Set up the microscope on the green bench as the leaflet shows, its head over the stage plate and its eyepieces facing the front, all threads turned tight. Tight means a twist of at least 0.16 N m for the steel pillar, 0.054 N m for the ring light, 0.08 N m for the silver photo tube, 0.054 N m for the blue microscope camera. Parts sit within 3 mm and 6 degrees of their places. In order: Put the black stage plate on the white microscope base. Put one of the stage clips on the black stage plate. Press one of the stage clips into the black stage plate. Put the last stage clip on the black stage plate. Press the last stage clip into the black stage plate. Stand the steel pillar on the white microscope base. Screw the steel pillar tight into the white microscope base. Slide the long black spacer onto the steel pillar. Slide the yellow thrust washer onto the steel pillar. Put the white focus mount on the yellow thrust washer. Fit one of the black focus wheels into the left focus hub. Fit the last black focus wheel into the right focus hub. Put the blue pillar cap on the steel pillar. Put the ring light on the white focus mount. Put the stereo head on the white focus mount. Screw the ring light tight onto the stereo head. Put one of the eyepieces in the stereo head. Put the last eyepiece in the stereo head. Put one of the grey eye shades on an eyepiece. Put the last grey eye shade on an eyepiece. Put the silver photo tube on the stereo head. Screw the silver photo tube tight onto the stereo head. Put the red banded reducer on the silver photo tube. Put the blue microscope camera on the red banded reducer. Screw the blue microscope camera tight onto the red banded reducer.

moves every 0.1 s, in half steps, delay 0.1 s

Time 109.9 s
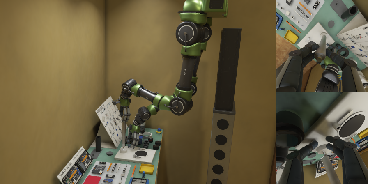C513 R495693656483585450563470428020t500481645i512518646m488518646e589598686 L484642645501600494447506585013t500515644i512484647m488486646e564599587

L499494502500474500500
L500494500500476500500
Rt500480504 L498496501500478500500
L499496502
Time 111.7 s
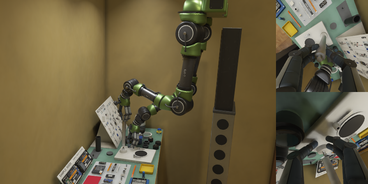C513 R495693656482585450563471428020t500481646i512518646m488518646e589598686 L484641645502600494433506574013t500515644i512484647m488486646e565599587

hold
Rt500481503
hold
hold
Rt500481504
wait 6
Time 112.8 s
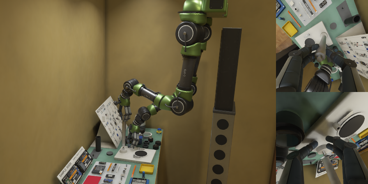C513 R495693656482585450563471428020t500481645i512518646m488518646e589598686 L484641645502600494433506574013t500515644i512484647m488486646e565599587

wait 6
Rt500481505
hold
hold
Lt500469482i500531483
hold
hold
hold
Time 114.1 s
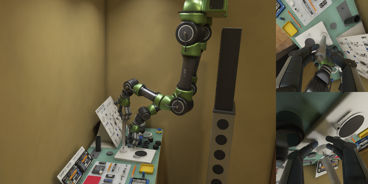C513 R495693656482585450563471428020t500481646i512518646m488518646e589598686 L484641645502600494433506574013t500516644i512485646m488486646e565599587

hold
hold
Rt500481503
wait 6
Rt500480503
L498498501498500499500
Rt500480504 L497498503496500499500
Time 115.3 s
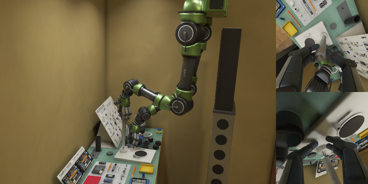C513 R495693656482585450563470428020t500481645i512518646m488518646e589598686 L484641645502600494433506574013t500516644i512485646m488486646e564599587

L496498505494500498500
L496498507495500496500
hold
hold
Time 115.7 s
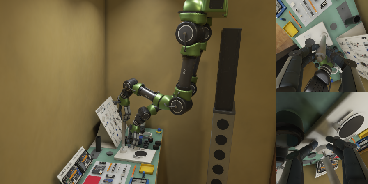C513 R495693656483585450563470428020t500481645i512518646m488518646e589598686 L483641646504600491433509574013t500516644i512485646m488486646e562599589

hold
hold
hold
hold
hold
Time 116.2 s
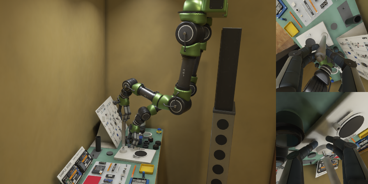C513 R495693656483585450563470428020t500481645i512518646m488518646e589598686 L483641646504600491433509574013t500516644i512485646m488486646e562599589

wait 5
Rt500481505
hold
hold
hold
Rt500480504
hold
hold
hold
hold
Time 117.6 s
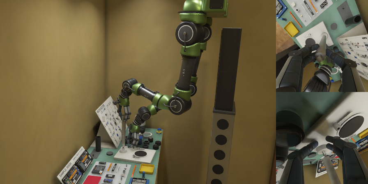C513 R495693656482585450563471428020t500481646i512518646m488518646e589598686 L483641646504600491433509574013t500516644i512485646m488486646e562599589

Rt500480503
hold
hold
Lt500469483i500531482
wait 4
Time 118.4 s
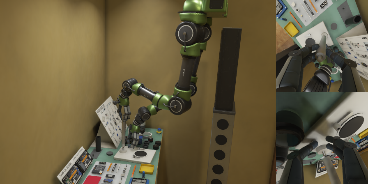C513 R495693656482585450563471428020t500481646i512518646m488518646e589598686 L483641646504600491433509574013t500516644i512485646m488486646e562599589

hold
hold
hold
hold
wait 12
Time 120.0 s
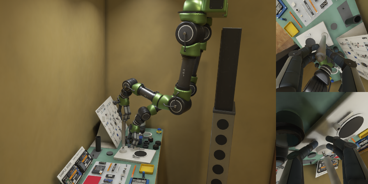C513 R495693656482585450563471428020t500481646i512518646m488518646e589598686 L483641646504600491433509574013t500516644i512485646m488486646e562599589

L500502500
L500508500
L500512500
L499512502
L499508502
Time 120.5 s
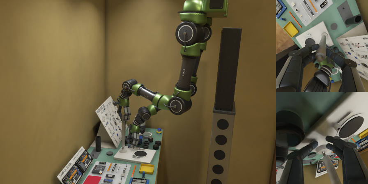C513 R495693656482585450563471428020t500481646i512518646m488518646e589598686 L483643645504600491433509574013t500516644i512485646m488486646e562599589

Rt500480503 L498504501
hold
L498502499
L501502498
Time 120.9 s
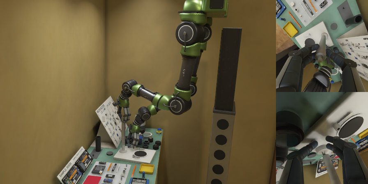C513 R495693656482585450563471428020t500480645i512518646m488518646e589598686 L482644645504600491433509574013t500516644i512485646m488486646e562599589

hold
L504502499
Rt500481504 L504502501
L503502503
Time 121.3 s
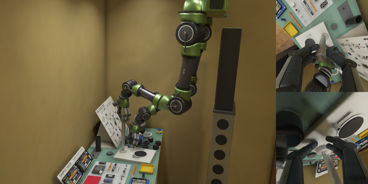C513 R495693656482585450563471428020t500480645i512518646m488518646e589598686 L483644645504600491433509574013t500516644i512485646m488486646e563599589

L503502505
L500502506
L498502506
L495502503
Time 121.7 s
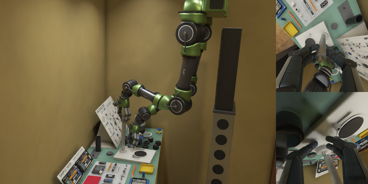C513 R495693656482585450563471428020t500480645i512518646m488518646e589598686 L483644646504600491433509574013t500516644i512485646m488486646e562599589

hold
L496502499
L499502498
Rt500481505 L501506498
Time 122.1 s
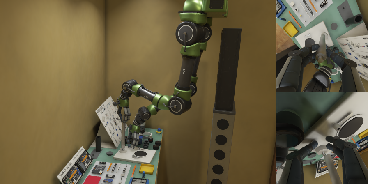C513 R495693656482585450563471428020t500480645i512518646m488518646e589598686 L483644646504600491433509574013t500516644i512485646m488486646e562599589

L500510500
L500514500
L500518500500504500500
Rt500482504 L502518501498526499500
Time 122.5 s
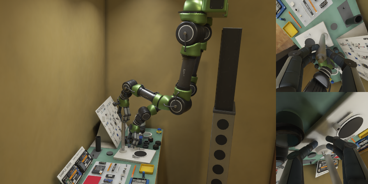C513 R495693656482585450563471428020t500480646i512518646m488518646e589598686 L483644646503600491433509574013t500516644i512485645m488487646e562599589

L502518501498554499500i500530485
L499500504500582500500
L501496502500600500500
L504496501501616498500
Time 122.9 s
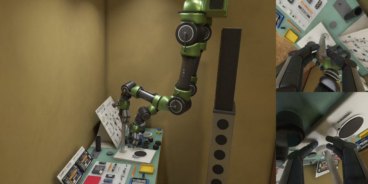C513 R495693656482585450563471428019t500481646i512518646m488518646e590598686 L483647645500599489467510594013t500516644i512485646m488487646e561599589

L504496501501626498500
Rt500481503 L504498501501626498500
L501496502502620499500
L502498501501606498500
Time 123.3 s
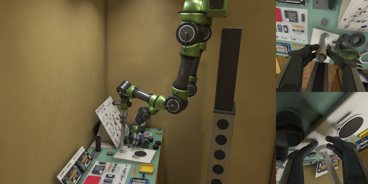C513 R495693656482585450563471428019t500481646i512518646m488518646e589598686 L483647645494599491529511595013t500516644i512485646m488487646e555598592

L500496500501590498500
L501496502500558500500
L501498502
Rt500480503 L501498502
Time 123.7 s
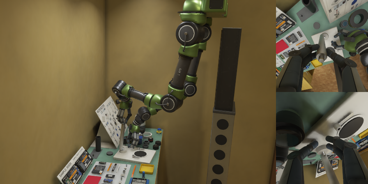C513 R495693656483585450563470428019t500482645i512518646m488518646e589598686 L483646645490599495571511570013t500517644i512486646m488487646e551597594

L502498501501502498500
hold
Rt500480504
hold
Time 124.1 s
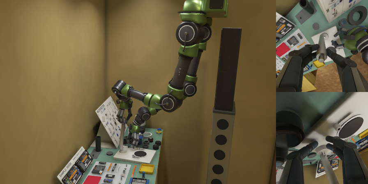C513 R495693656483585450563470428020t500481645i512518646m488518646e589598686 L483646645491599495572510569013t500517644i512486646m488487646e551597594

Lt500467481i500529485m500527486
hold
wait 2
Rt500480505
hold
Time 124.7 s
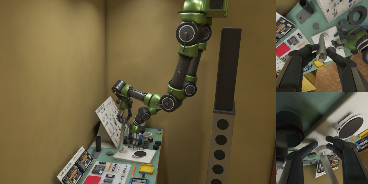C513 R495693656483585450563470428020t500481645i512518646m488518646e589598686 L483646645491599495572511569013t500517644i512485646m488487646e551597594

hold
hold
hold
hold
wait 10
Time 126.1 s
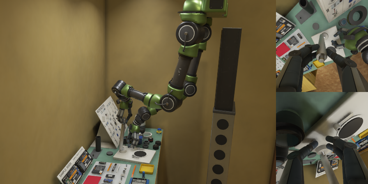C513 R495693656482585450563471428020t500481646i512518646m488518646e589598686 L483646645490599495572511569013t500517644i512486646m488487646e551597594

hold
hold
hold
hold
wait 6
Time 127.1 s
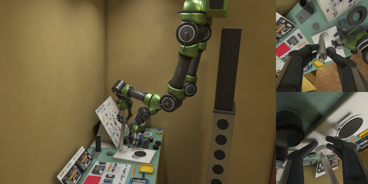C513 R495693656482585450563471428020t500481645i512518646m488518646e589598686 L483646645490599495572511569013t500517644i512485646m488487646e551597594

hold
hold
Rt500479503 Lt500467480i500528486
hold
hold
Rt500480504
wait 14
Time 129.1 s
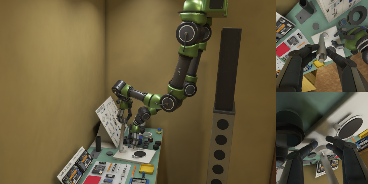C513 R495693656483585450563470428020t500481645i512518646m488518646e589598686 L483646645490599495572511569013t500517644i512485646m488487646e551597594

hold
Rt500481505
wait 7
Rt500480503
hold
hold
hold
hold
Lt500466479i500527487
hold
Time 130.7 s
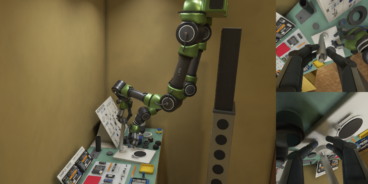C513 R495693656482585450563471428020t500481645i512518646m488518646e589598686 L483646645490599495572511569013t500516644i512485646m488487646e551597594

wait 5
L500500500t500480491i500516494m500516494
Lt500498500i500502500m500502500
Lt500501500i500499500m500499500
L501498502500500500500t500502500i500498500m500498500
Lt500502499i500497499m500497499
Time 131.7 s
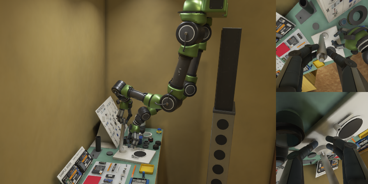C513 R495693656482585450563470428020t500481645i512518646m488518646e589598686 L483647645491599495572510569018t500519645i512483647m488485647e551597594

Lt500506499i500493499m500491499
Lt500517500i500483500m500482500
L500500500t500523501i500477501m500476501
Lt500527501i500473501m500473501
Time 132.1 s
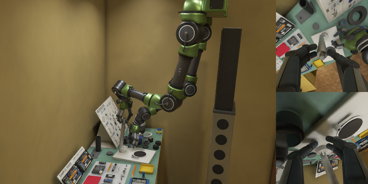C513 R495693656482585450563471428020t500481646i512518646m488518646e589598686 L484646645490599495572511569040t500530645i512473646m488473646e551597594

Lt500520500i500478500m500478500
hold
hold
hold
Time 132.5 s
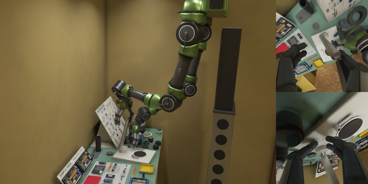C513 R495693656482585450563471428020t500481646i512518646m488518646e589598686 L484646645491599495572511569088t500554645i512448647m488449647e551597594

hold
hold
Rt500480503
hold
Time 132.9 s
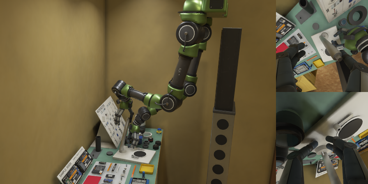C513 R495693656482585450563471428020t500481646i512518646m488518646e589598686 L484646645490599495572511569090t500554645i512447647m488447647e551597594

hold
Rt500480504 L499500502500492500500
L499498502500476500500
L499496502500458500500
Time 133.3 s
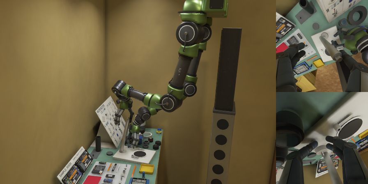C513 R495693656482585450563470428020t500481645i512518646m488518646e589598686 L483646645491599494568511572090t500554645i512447647m488447647e551597594

L499494502500444500500
L499494502502434501500
L499494502502426501500
L499494502502420501500
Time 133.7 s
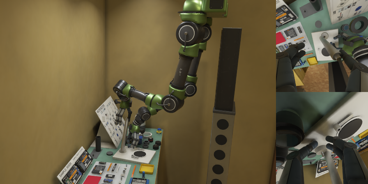C513 R495693656482585450563470428020t500480645i512518646m488518646e589598686 L483646645493599492539510592090t500554645i512447647m488447647e555598592

L499492502500414500500
L499492502499412502500
L498492501501412502500t500499501
L499492502501418502500
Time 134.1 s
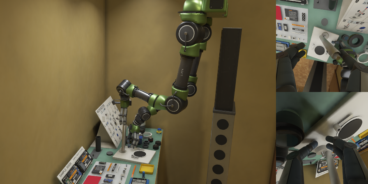C513 R495693656482585450563471428020t500480645i512518646m488518646e589598686 L483644646497599489495510599090t500554645i512447647m488447647e559599590

Rt500481505 L498492501502424501500
L499494502502432501500
L499496502500438500500t500500499
L504496495504452501500
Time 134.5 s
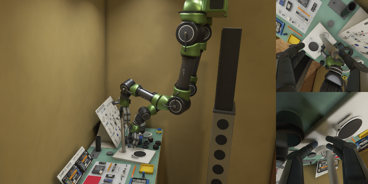C513 R495693656482585450563471428020t500481646i512518646m488518646e589598686 L483643646502600490453509588090t500554646i512447647m488447647e562599589

L512496481509470505500
L524498467513486506500
L531500459513496506500
L532500461511500505500
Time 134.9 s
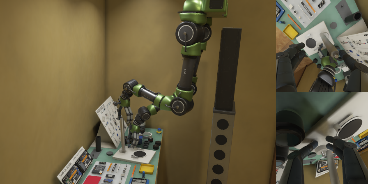C513 R495693656482585450563471428020t500481646i512518646m488518646e589598686 L486643642501600497438503578090t500554645i512447647m488447647e569599585

Rt500481503 L527502472
Rt500481503 L523502484
L524502497
L527500502
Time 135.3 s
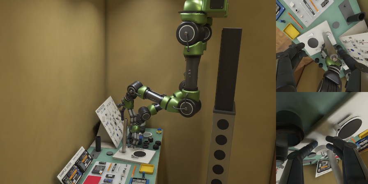C513 R495693656482585450563471428020t500480646i512518646m488518646e589598686 L490643638499600499438500579090t500554645i512447647m488447647e575599581

L530500496
L527500485
L520500473
L508502467
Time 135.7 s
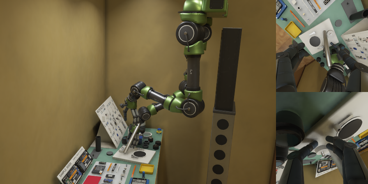C513 R495693656482584450563471429020t500481646i512518646m488518646e589598686 L495643636499600499438500579090t500554645i512447647m488447647e580598578

L492502464
L479500471
L468500482
L463500498
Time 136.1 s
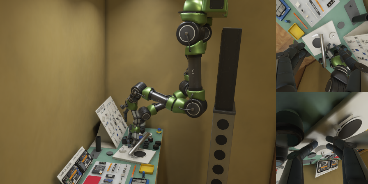C513 R495693656482585450563471428020t500480646i512518646m488518646e589598686 L493643630499600499438500579090t500554645i512447647m488447647e580598579

Rt500482503 L463500512
L470500523
L483500530
L496500534
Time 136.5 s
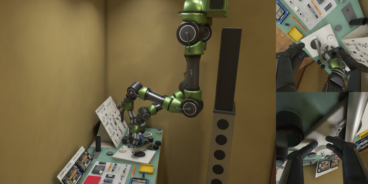C513 R495693656482585450563471428020t500481645i512518646m488518646e589598686 L488643633499600499438500579090t500554645i512447647m488447647e575599581

L511500532
L519500526
L528500519
L531500509
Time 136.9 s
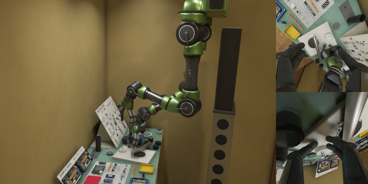C513 R495693656482585450563471428020t500481645i512518646m488518646e589598686 L490643638499600499438500579090t500554645i512447647m488447647e575599581

L532500497
L528502483
L520500473
L512500472
